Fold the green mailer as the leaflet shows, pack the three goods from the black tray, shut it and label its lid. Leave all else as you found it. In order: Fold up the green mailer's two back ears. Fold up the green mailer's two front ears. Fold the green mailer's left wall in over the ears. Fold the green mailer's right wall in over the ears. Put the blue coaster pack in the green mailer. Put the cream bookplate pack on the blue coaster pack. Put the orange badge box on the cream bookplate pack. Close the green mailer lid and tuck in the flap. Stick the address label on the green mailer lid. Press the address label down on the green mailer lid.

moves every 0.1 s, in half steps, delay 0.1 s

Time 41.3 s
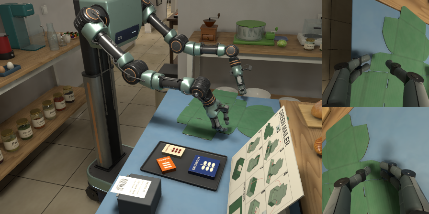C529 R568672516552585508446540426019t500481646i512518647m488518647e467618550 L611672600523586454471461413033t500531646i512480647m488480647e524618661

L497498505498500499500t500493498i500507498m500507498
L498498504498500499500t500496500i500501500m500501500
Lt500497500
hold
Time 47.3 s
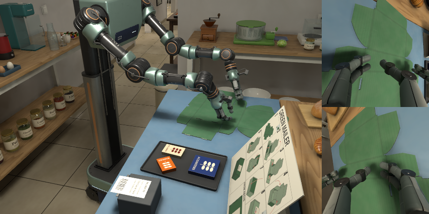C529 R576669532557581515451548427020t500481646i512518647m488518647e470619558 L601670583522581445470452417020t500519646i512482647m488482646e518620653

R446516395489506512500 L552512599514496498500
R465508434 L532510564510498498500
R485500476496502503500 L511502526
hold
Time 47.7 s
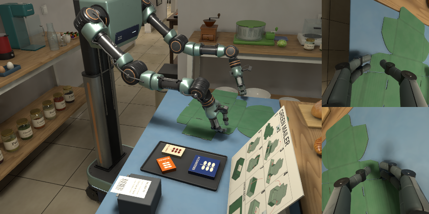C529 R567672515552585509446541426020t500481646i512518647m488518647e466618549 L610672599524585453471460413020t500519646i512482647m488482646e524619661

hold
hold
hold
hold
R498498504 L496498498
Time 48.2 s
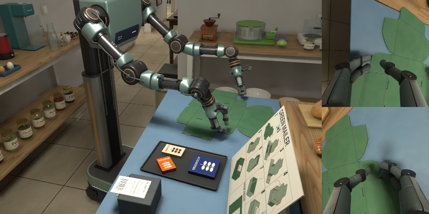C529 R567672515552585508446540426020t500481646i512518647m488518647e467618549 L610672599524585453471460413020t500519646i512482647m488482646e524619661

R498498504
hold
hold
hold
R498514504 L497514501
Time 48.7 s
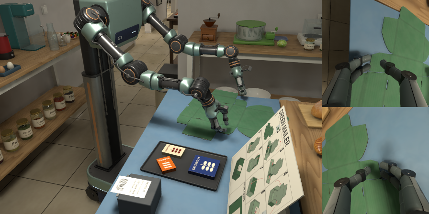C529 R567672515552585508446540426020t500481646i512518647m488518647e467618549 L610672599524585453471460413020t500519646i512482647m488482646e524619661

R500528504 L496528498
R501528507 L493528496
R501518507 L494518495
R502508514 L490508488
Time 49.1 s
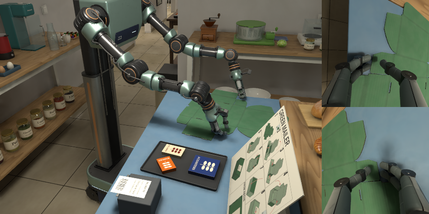C529 R568677516552585508446540426020t500481646i512518647m488518647e467617549 L610677598524585453471460413020t500519646i512482647m488482646e524618660

R504500518 L488500485
R505498516 L489498487
R503496508 L495496493
R501488507 L496488495
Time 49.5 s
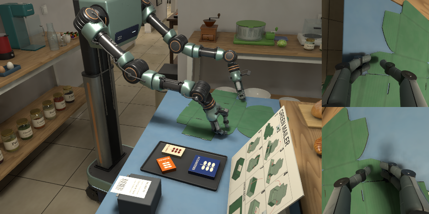C529 R569677518552585507446540426021t500481646i512518647m488520647e468617551 L609677596524585453471461413021t500519646i512482647m488480647e523618659

R499476506m500497500 L495476497m500502500
R501466507 L494466495m500504500
R500462509m500494499 L492462494
R502460514 L489460490m500506499
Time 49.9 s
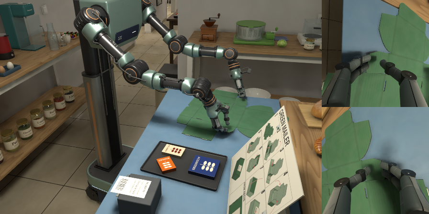C529 R569673519552585507446539426022t500481646i512518647m488522648e468618551 L608673595524585454471461413022t500519646i512482647m488477648e523619658

R506460519m500492498 L488460485m500508498
R509460521501498498500m500497499 L488460480497500501500m500503499
R511460526504498497500m500501500 L485462476495502502500
R515464535505498496500 L481466467493502501500m500498500
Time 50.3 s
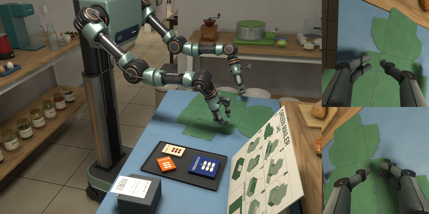C529 R571665523552585509447540426018t500481646i512518647m488516646e468618553 L606665591524585452471459413019t500519646i512482647m488484647e522619657

R518472543505498494500 L476472460493502501500
R520486549505496494500 L471486456493502501500
R522500552505496494500 L470498453493504501500
R522514548505498494500 L472516454492504503500
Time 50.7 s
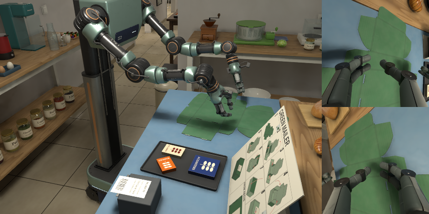C529 R575661532555582513450545426019t500481646i512518647m488517647e470618557 L602661582522582448470455416020t500519646i512482647m488482647e519619653

R517526541505498494500 L477524461492502503500
R515528537505496494500 L479530467493502501500
R512528533505496494500 L480528469491504500500
R511526531505498494500 L481528472491504500500
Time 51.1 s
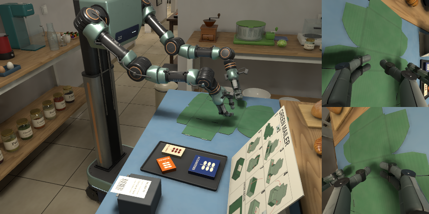C529 R580667540558579517453550427019t500481646i512518647m488518647e471618561 L597667574520580443469450419020t500519646i512482647m488482647e517619650

R510530528505498494500 L483528476493502501500
R509528523 L487528482
R505526516 L490524488497500501500
R500514509500500500500 L492516494
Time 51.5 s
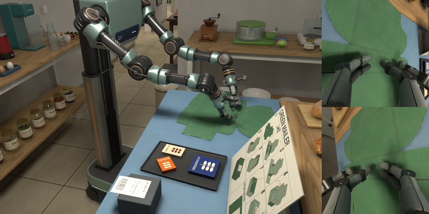C529 R583673546561577521456554428019t500481646i512518647m488518647e473617562 L594673569519577439468446422020t500519646i512482647m488482647e517618648

R496502503
hold
hold
R497498501
hold
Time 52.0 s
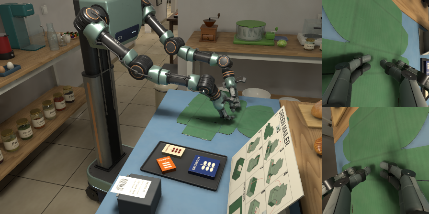C529 R583674546560577521456554428019t500481646i512518647m488518647e473617562 L594675568519577439468446422020t500519646i512482647m488482647e517618648

L498496504
hold
hold
hold
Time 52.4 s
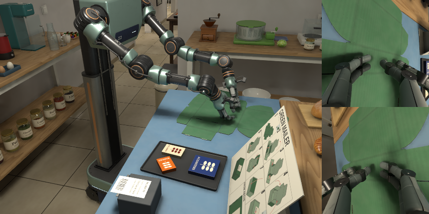C529 R583675546560577521456554428019t500481646i512518647m488518647e473617562 L594674568519577439468446422020t500519646i512482647m488482647e517618648

R482474470496502503500 L515474532505498498500
R465456437494504508500 L531458566510498498500
R450468411490506511500 L545468591513496498500
R445496401490506511500 L549496600515494497500
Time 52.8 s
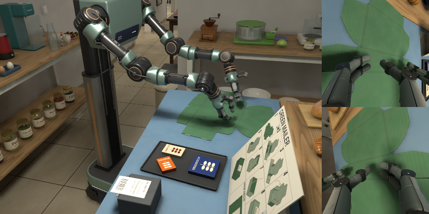C529 R579669537558580517453550428019t500481646i512518647m488518647e471618560 L599669577520579443468450420020t500519646i512482647m488482647e518619651

R441514392487506511500 L554512607517494498500
R448514401490504511500 L551512597515496497500
R465508437494504508500 L534508565510496498500
R485500476 L511502526504498500500
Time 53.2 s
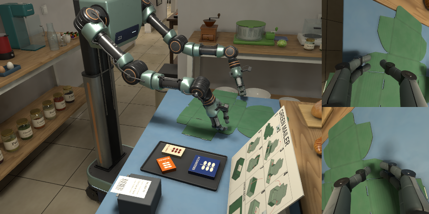C529 R567672516552585509446541426019t500481646i512518647m488518647e467618551 L610672598524585452471460413020t500519646i512482647m488482647e523619659

hold
hold
hold
hold
hold
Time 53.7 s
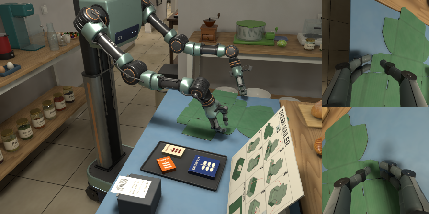C529 R567672515552585508445540426019t500481646i512518647m488518647e467618549 L611672599524585453471460413020t500519646i512482647m488482647e524618661

L496498500
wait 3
R498514504 L496514498
R500528504 L495528497
R501528507 L496526495
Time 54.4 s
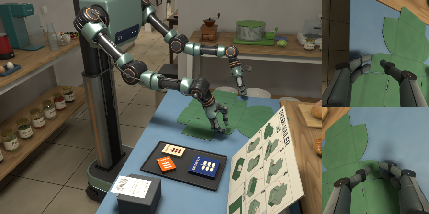C529 R567673515552585508445540426019t500481646i512518647m488518647e467618549 L610673599524585453471460413020t500519646i512482647m488482647e524618660

R501516507 L494516495
R502506514 L490506488
R506500519 L487502486
R505498516 L490498488
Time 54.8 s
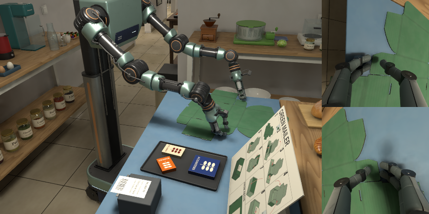C529 R568678517552585508445540426019t500481646i512518647m488517646e468617550 L610678597524585453471460413020t500519646i512482647m488482646e524617659

R503496508 L494496495
R499488506 L494488495
R499478506 L495478497m500503500
R501468507m500496499 L495466497m500505499
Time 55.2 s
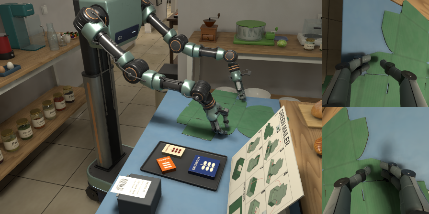C529 R569677518551585508445539426021t500481646i512518647m488521647e468617551 L609677595524585454471461413022t500519646i512482647m488478647e524617658

R502462510m500495499 L494462495
R502460514m500494499 L490460488m500507498
R506458519m500493498 L488458485m500508498
R510458523502498496500 L484460478497500501500
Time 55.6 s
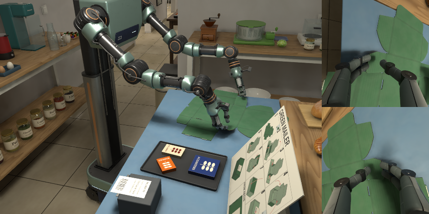C529 R569670520552585507445539426022t500481646i512518647m488522648e468618552 L608670594524585454471461413022t500519646i512482647m488478648e523618658

R514460530505498496500m500492497 L481464472495502502500m500509498
R516468538505498496500m500492498 L477468463492504503500m500508498
R521474547507498495500m500493498 L474474455492504503500m500508498
R523486551505498494500 L473486452491502500500
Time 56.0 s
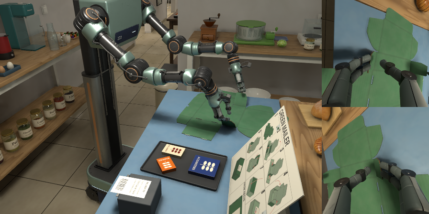C529 R572663525553584510447542426019t500481646i512518647m488517646e469618555 L605663589523584451470458414019t500519646i512482647m488484646e521618655

R523500551505496494500 L471500451491502500500m500502499
R521516547505496494500m500499500 L471516456492502503500
R517524541505498494500m500501501 L476526460492502503500m500498500
R516528538505498494500m500502501 L477528466491504500500m500497501
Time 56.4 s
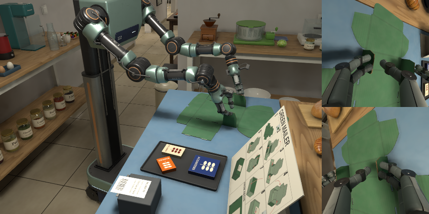C529 R577663535556581514451547427017t500481646i512518647m488513645e471618559 L600662579521581446469453417017t500519646i512482647m488487645e518618651

R515528535506496492500m500503501 L478528468491504500500m500496501
R513528532505496494500m500503501 L483530473492502503500
R510530528505498494500m500503502 L483530476493502501500m500496501
R509530523m500503501 L487530482496502500500
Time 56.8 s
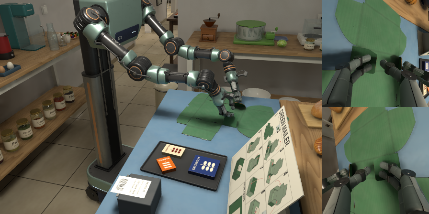C529 R581669543559578519454552428018t500481646i512518647m488515646e472618561 L596669571519578441468448421018t500519646i512482647m488485646e517618649

R503526515m500502501 L489526487m500497502
R500514509m500502500 L494514495m500497501
hold
hold
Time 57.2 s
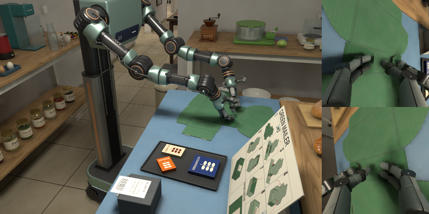C529 R583674546561577520455554428020t500481646i512518647m488518647e473617562 L594674568518577439467446422020t500519646i512482647m488482647e517617648

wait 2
Lm500499501
hold
R496496500
hold
Lm500499500
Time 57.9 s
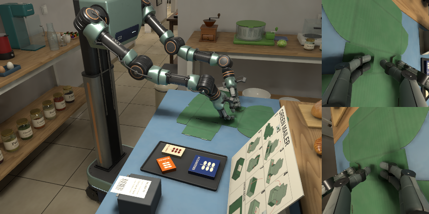C529 R582674546561577520455554428020t500481646i512518647m488518647e473617562 L594674568519577439468446422020t500519646i512482647m488482647e517617648

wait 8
R497498501
R498494499 L498494504
R493478492499500502500 L502476510
R487458482 L508460520503498499500
R479454467495502504500 L515454532507498499500
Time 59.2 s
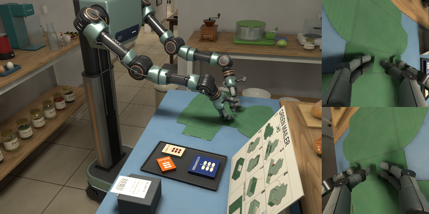C529 R582673545560577520455553428020t500481646i512518647m488518647e473617562 L595673569519577439468446422020t500519646i512482647m488482647e517618648

R476458456493504505500m500500501 L520460544510498498500m500500499
R472472449494504508500m500499500 L525472551510496498500m500501500
R466488453494504508500m500499500 L520486556510496498500
R446494478496500507500 L486492556506498501500
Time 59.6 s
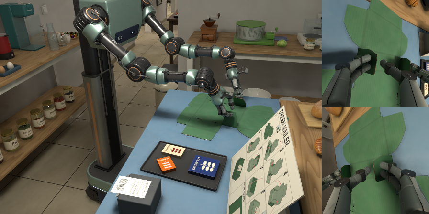C529 R578665536558580516452549427020t500481646i512518647m488519647e471619559 L599665577521580444469451418020t500519646i512482647m488482646e518619651

R423494514500498504500 L446494555504502502500
R403496526503496506500 L422498563503506506500
R392504525506492510500 L417504572505508512500
R391512518510488516500 L423512579509510518500
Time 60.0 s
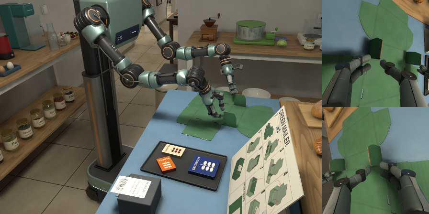C529 R563664536554583515450546427020t500481646i512518647m488518647e461628561 L591665589519583447469454417020t500519646i512482647m488482647e511629658

R394520512512488520500 L430520583509512521500
R394522508512488520500 L434522583509514521500
R391522506511486522500 L433522585511514522500
R390520508511484522500 L430518586511514522500
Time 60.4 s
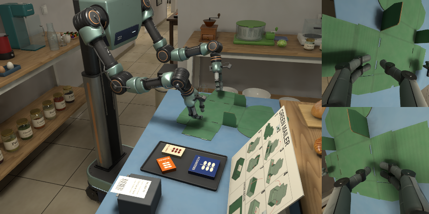C529 R540668539542587525450545426020t500481646i512518647m488518647e447636560 L576668606504587452468455416020t500519646i512482647m488482647e504636670

R391520506512486520500 L430520586510514523500
R419516505510490516500 L449516563507512517500
R461506502 L475508530
hold
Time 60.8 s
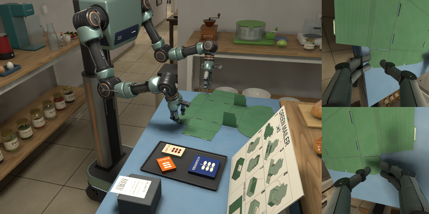C529 R519673540527590535451544425020t500481646i512518647m488518647e435640556 L562673623487590458467456416020t500519646i512482647m488482647e501639683

hold
R500500500 L500498500
hold
R499502502 L497500501
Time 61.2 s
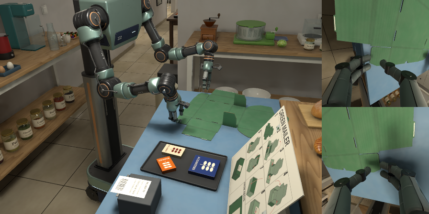C529 R518673540525590536451544425020t500481646i512518647m488518647e435640555 L562673623486590459466456417020t500519646i512482647m488482647e501639683

R504516502 L499516497
R506528501 L501528494
R505526503 L501526494
R503516506 L497516494
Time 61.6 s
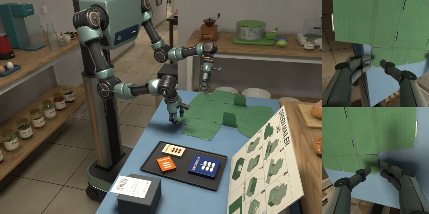C529 R519676540525590536451544425020t500481646i512518647m488518647e435640556 L562676623486590458467456417020t500519646i512482647m488482647e500640682

R506506514 L492508489
R507500517 L490500485
R504498513 L492496489
R502496505 L495496493
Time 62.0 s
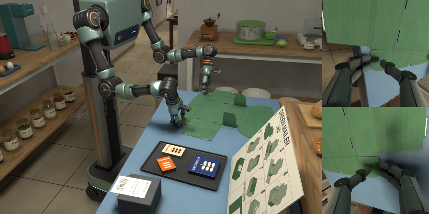C529 R520679542525590535451544425020t500481646i512518647m488518647e436640558 L561679621486590459466456417020t500519646i512482647m488482647e499640680

R500498504
hold
Rm500497499
Lm500504499
Rm500496499
R500498504 Lm500505499
R502496505m500495499 L496496495
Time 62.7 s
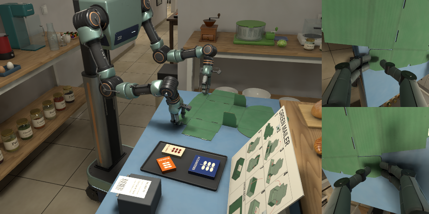C529 R521678543525590535451543424021t500481646i512518647m488520647e437640559 L561678620486590459466457416021t500519646i512482647m488479647e499640679

R502486505 L496486495m500506499
R502476505m500494498 L496476495m500507498
R501468507m500493498 L496470495
R501468507m500492498 L496468495m500509497
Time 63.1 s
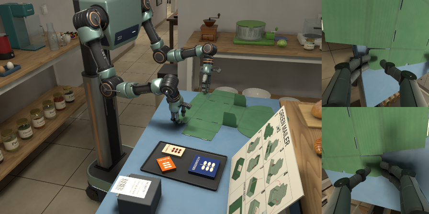C529 R521675543525590535451543424022t500481646i512519647m488521647e437640559 L560675620486590459466457416022t500519646i512481647m488479648e499640679

R501480507m500492498 L496478495
R500492504m500491498
Rm500491497 Lm500508498
hold
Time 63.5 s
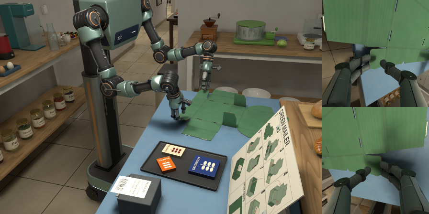C529 R521672543525590535451543424021t500481646i512518647m488520647e438640559 L560672619486590459466457416021t500519646i512481647m488481647e500640678

Rm500491497
Lm500509498
hold
R503490508 L497490494
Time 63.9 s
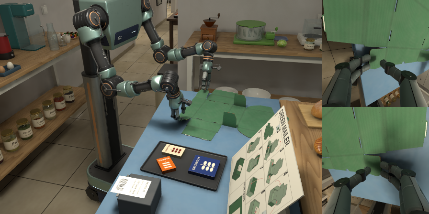C529 R521672543525590535451543424020t500481646i512518647m488519646e438640559 L560672619486590459466457416020t500519646i512481647m488481647e500640678

R506474514m500491498 L493474487
R509464521504500497500 L488464480496498503500m500509497
R513462527507498495500 L484462474494498503500
R515464535510500494500 L481464467489500503500
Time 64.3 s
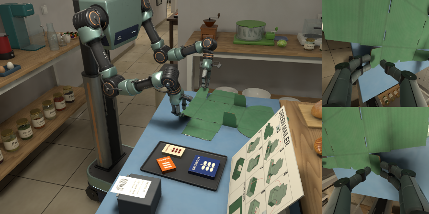C529 R522667546526590536452544425019t500481646i512518647m488516646e440639559 L559667617486590458467456417019t500519646i512481647m488484646e500639677

R519470541511500492500 L477470461487500504500m500504499
R522480548511500492500m500499500 L476478456487500504500m500500501
R523492551511500492500m500505502 L473492452488500505500m500494502
R522506548513500493500m500507502 L473506452488500505500m500493502
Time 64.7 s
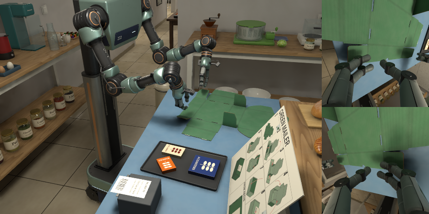C529 R527662555530585543454552428016t500481646i512518647m488511645e443639563 L555662608483585451468448421017t500519646i512481647m488489645e499639672

R519520541513500493500 L476522460487500504500
R516528538511500492500 L477530466487500504500
R515530535512500490500m500502500 L481528467486500506500
R513528532512500490500 L484526471486500506500
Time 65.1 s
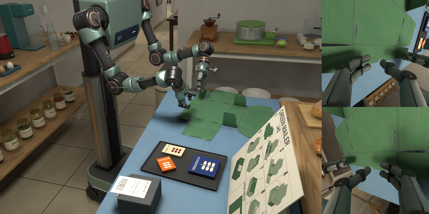C529 R531666564534580550457560433019t500481646i512518647m488517646e443640569 L550666599480580443470440426020t500519646i512481647m488483646e494640668

R512530529511500492500 L484530474488500505500
R510530523507500495500 L486530479492500503500
R507530517504500497500 L488530485
R503522511 L491522491
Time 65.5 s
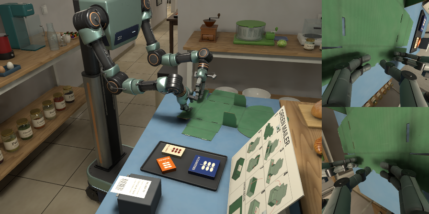C529 R534673569538574555460567437020t500481646i512518647m488518646e442641572 L547673594477575437472433431020t500519646i512481647m488483646e491641667

hold
hold
L499498502
hold
R490484485496500503500 L508484515503500499500
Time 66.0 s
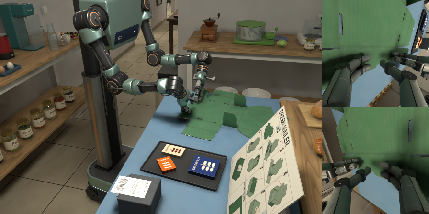C529 R535675570538574555460567437020t500481646i512518647m488518646e442641573 L546675593477575437472433431020t500519646i512481647m488483646e490641667

R475458457490500506500 L521460542509500496500
R461452428484500510500 L534454572517500493500
R451472409479500514500 L544472593523500491500
R446492397478500516500 L552490604526500489500
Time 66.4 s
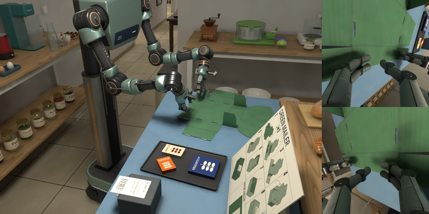C529 R530669562535579550458561433020t500481646i512518647m488518646e441641568 L551669601479579442471439427020t500519646i512481647m488483646e494641671

R445500394478500516500 L552500604528500490500
R454500415480500512500 L542500583523500491500
R477500461490500506500 L520500540
R493498492 L502500513
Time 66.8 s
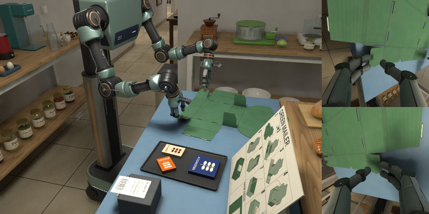C529 R520668541526589537452545425020t500481646i512518647m488518646e436639554 L561669621485589457467455417020t500519646i512481647m488483646e502639681

hold
hold
hold
hold
R501500503 L496498498
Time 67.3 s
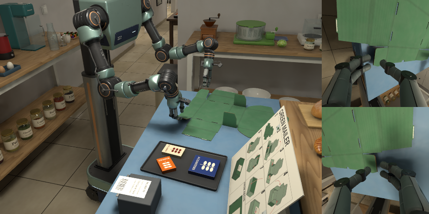C529 R519669539525590536452544424020t500481646i512518647m488518646e436639554 L562669623486590458467456417020t500519646i512481647m488483646e502639682

hold
L498500499
hold
hold
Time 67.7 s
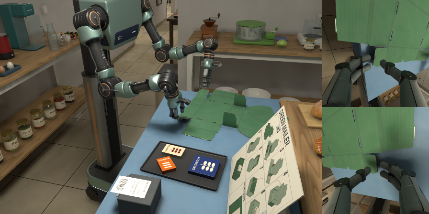C529 R519669540525590536452544424020t500481646i512518647m488518646e437639554 L562669623486590458467456417020t500519646i512481647m488483646e502639682

R500504504 L496504495
R502510505 L494508490
R503510508 L493508492
R503506508 L495504493
